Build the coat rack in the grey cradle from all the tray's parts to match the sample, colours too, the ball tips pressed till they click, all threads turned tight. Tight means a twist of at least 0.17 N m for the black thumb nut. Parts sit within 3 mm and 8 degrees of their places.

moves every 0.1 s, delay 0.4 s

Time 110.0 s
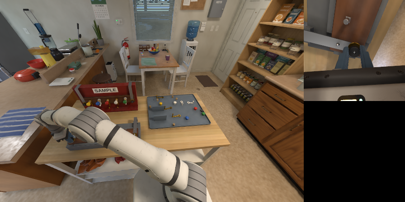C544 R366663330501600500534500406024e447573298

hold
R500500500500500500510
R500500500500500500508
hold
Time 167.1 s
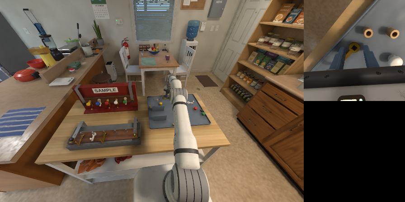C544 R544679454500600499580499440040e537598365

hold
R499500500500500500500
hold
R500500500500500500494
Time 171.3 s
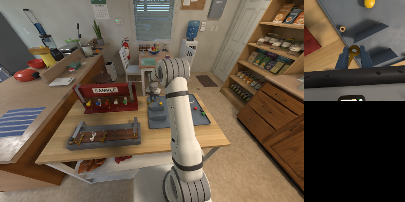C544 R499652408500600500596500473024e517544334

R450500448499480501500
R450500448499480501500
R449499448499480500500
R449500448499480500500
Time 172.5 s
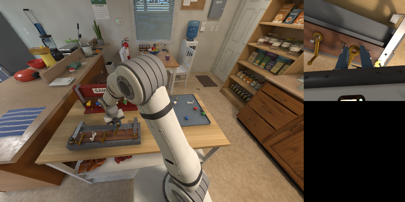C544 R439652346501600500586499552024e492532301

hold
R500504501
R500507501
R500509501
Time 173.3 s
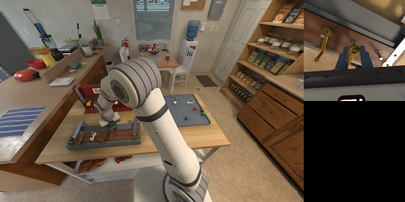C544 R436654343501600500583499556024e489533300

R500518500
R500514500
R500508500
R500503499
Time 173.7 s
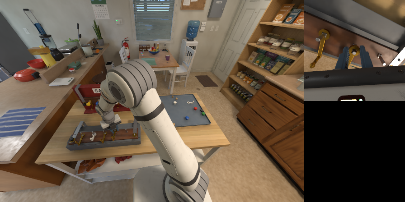C544 R436660343501600500583499556024e486535302

R500501499
hold
R500501500
R500501500500500500517
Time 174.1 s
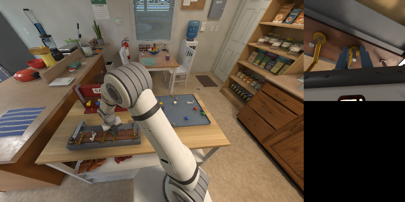C544 R435665343501600500583499556024e484538304

hold
hold
hold
hold
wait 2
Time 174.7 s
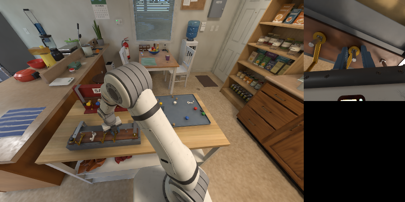C544 R436665343501600500583499556029e483538304

R500496499
R500490499
R500479500
R500471500
R502472501500499500500
R505478503
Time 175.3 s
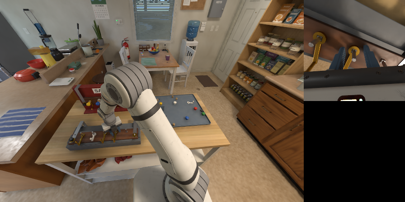C544 R436665343501600500583499556041e484537304

R516488510500497500500
R529494518500496500500
R544499526500494500500
R554500532500492500500
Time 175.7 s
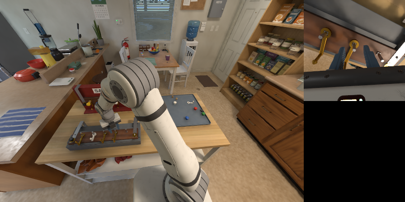C544 R436655343501600500583499556041e488533301

R559500536500491500500
R560500536500490500500
R560500536500490499500
R561500536501491499500
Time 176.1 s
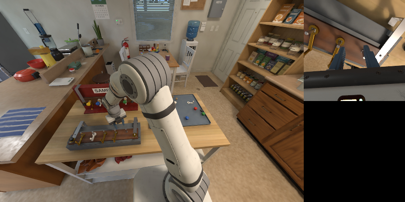C544 R447652349501600500579500561041e495530302

R561500537501491499500
R561500536500491499500
R560500537500490499500
R560500537500490500500
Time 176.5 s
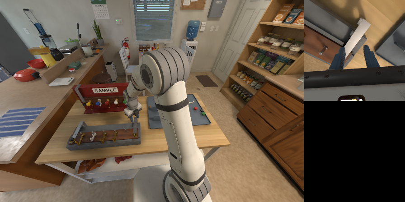C544 R471652364500600499570501571041e506529307

R561500537501491500500
R561499537501491499500
R560500536500491499500
R560500537500490499500
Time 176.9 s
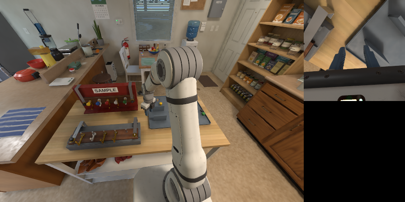C544 R496652379500600499560501580041e516530314

R561500537500490499500
R561500536501491499500
R560502536501491500500
R560504537501491500500
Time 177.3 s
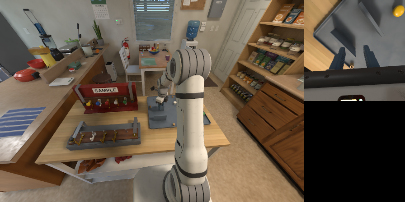C544 R521652394500600499549501587041e527534323

R560510537500491499500
R560516536500491499500
R558525535500491500500
R556530534501491500500
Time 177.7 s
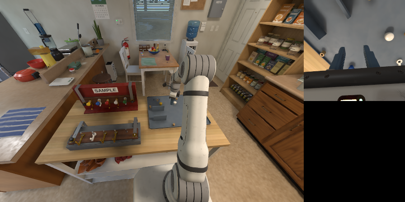C544 R543652406500600499539501592041e538541332

R553531532501492499500
R548527530501493499500
R535520522501494500500
R522513514
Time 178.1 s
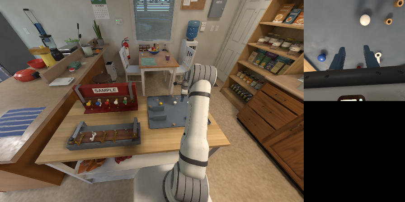C544 R570658423499600499524501597041e551556344

R509505507500498499500
hold
hold
hold
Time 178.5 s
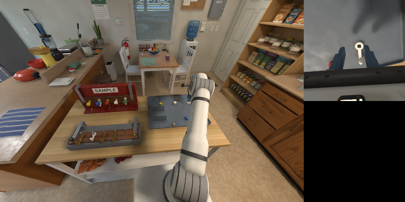C544 R590669435499600499514501599041e561577353

hold
hold
R500505500
R500512500
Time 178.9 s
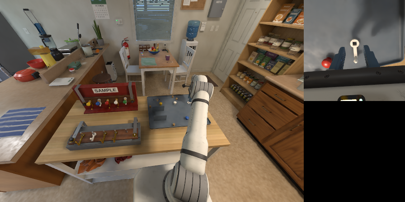C544 R592671437500600499512501599041e563581355

R500522500
R500526500
R500521500
R500512500
R500505500
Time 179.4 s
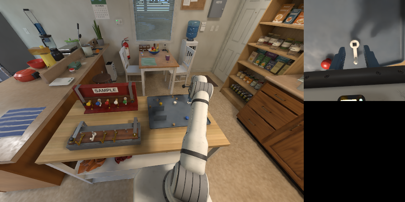C544 R592673437500600499512501599041e563582355

hold
hold
hold
hold
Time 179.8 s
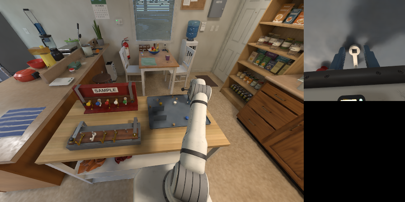C544 R592681437500600499512501599041e563587357

R500499500501500500494
hold
R501499499500500500494
R500500499499500500494
hold
R500500500
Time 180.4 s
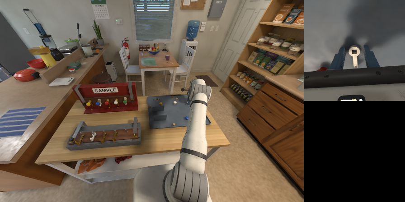C544 R592682437500600500512500599041e563586357

R500500500501500500494
R500500500501500500494
R500499500500500500494
hold
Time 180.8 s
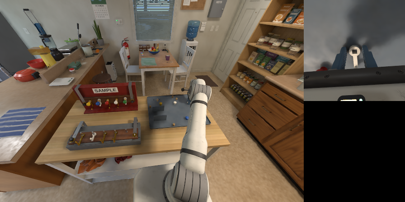C544 R592682437500600499512501599035e563587357

R500499500500500500494
R499494499500501500494
R496487497
R487476491500504500500
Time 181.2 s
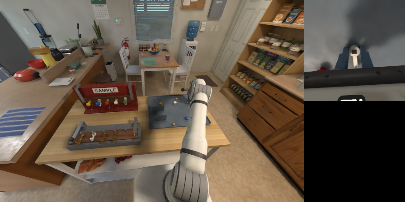C544 R592682437500600500512500599024e563586357

R476465483500507500500
R463456475500510500500
R455454470500512500500
R450458466499514500500
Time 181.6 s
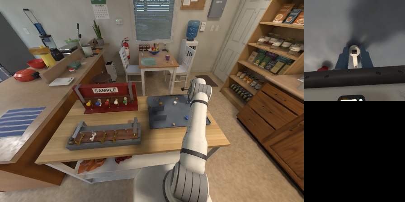C544 R592679436500600500513500599024e563584356

R446464464499515501500
R443475462499515501500
R441484461499516501500
R441493460499517500500
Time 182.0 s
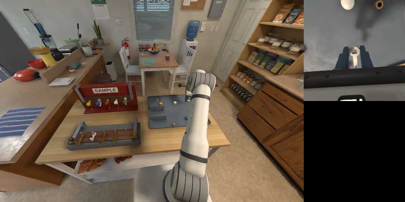C544 R581666429500600500524500597024e555563348

R441497461499517500500
R440500461500516500500
R440500461500516501500
R441500460500516501500
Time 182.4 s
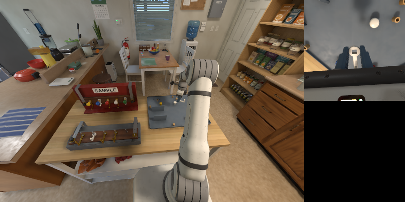C544 R555652412500600500546500589024e542544335

R441500460499517501500
R441500461499517501500
R441500461499516500500
R441499461500516500500
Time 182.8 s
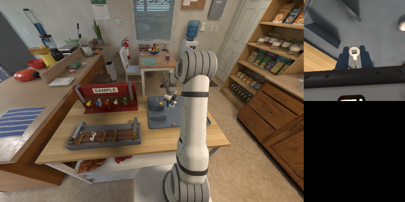C544 R534652398501600500564500577024e531535323

R440500461500516501500
R440500461500516501500
R440500462499517501500
R440500461499517501500
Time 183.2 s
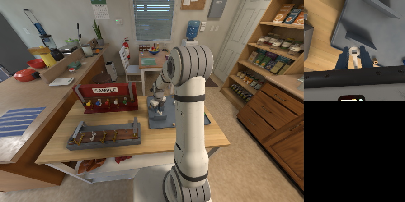C544 R507652379501600500582500558024e521529314

R441500461499516501500
R444501463500515501500
R450501468500514501500
R463502477499510501500
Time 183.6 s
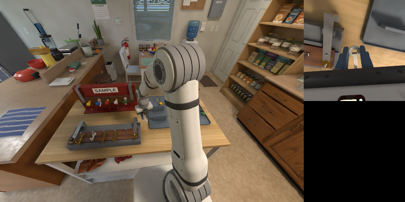C544 R486652365501600500592499540024e512527305

R476501486499506500500
R488501494
R496500498500501500500
hold
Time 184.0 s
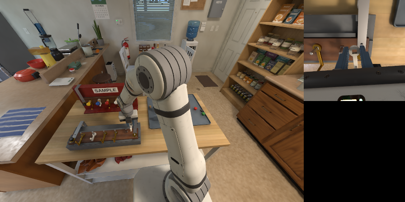C544 R460652348501600500599499516024e503527299

hold
R500503501
R499507501
R500510500
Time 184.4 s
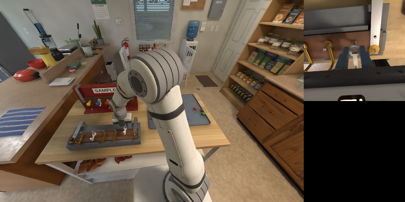C544 R454652344501600500599499510024e500528298

R500510500
R500513500
R500516500
R500518500
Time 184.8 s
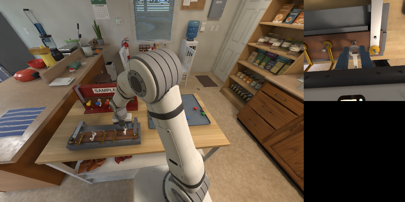C544 R454654345501600499600499510024e499528299

R500518500
R500514500
R500509500
hold
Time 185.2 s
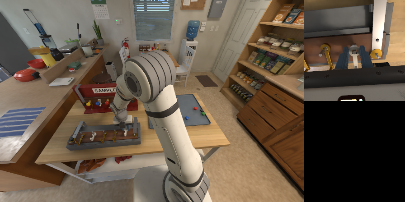C544 R454658345501600500600499510024e496530302

hold
R500501500500500500510
hold
hold
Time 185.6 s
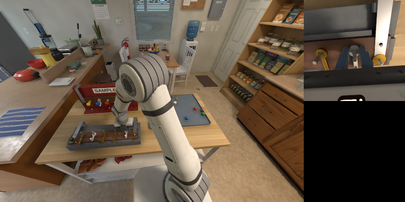C544 R454665345501600499600499510024e493533305

hold
R501499500
R501495500
R500488500
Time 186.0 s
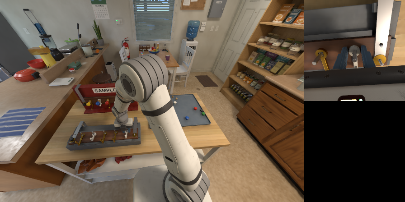C544 R454665345500600500600500510034e493533305

R500478499
R500470500
R503472503
R507480507
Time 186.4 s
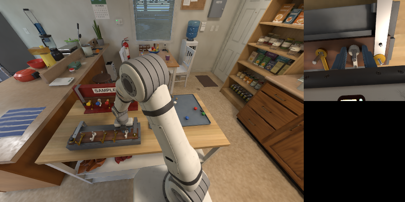C544 R454664345501600500600500510034e494532304

R516490519
R526496533
R536499547
R541500555
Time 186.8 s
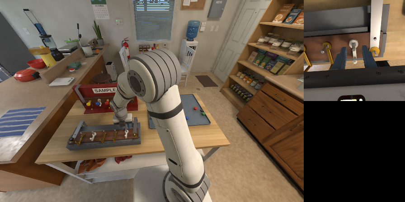C544 R455654345500600500600500510034e499528300

R541500560
R539500562
R536501564
R534502565
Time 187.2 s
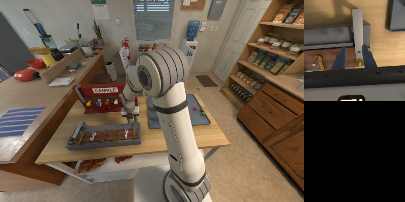C544 R466652360500600499600500510034e504528304

R530508567501499500500
R527515568
R524524568
R521530567
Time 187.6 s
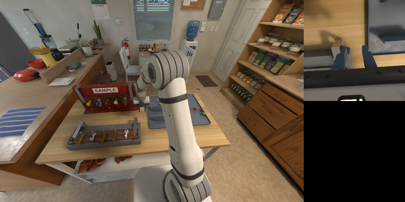C544 R480652382500600499600500510034e509534317

R518532565
R514530560
R509522545
R505514529
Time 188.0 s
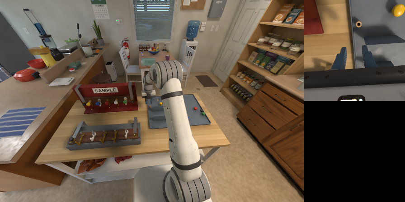C544 R493659413499600499599501511034e512547336

R501506514
hold
hold
hold
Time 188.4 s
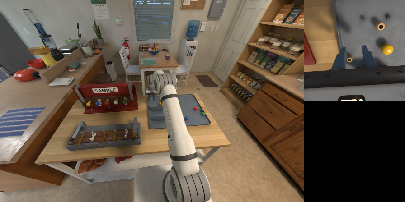C544 R498669433500600499599501511034e514568352

hold
hold
hold
hold
